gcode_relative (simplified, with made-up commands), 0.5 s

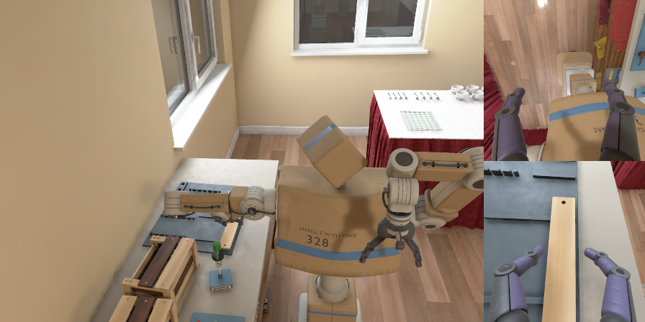R -326 -460 61, -61 3 -79, 4 100 1, 65, tips 0 -41 146, 0 41 147. L 250 132 439, 0 0 -100, 0 -100 0, 126, tips 0 75 146, 0 -74 147. Base. Camera 1132 -88 1271, -85 -17 -50, -17 98 -6

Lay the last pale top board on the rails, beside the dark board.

T1 G91 G1 X-2.4 Y-3.7 Z-28.8 A-0.5 B-0.2 C0.5 S64.8
T2 G91 G1 X0.0 Y-0.4 Z0.0
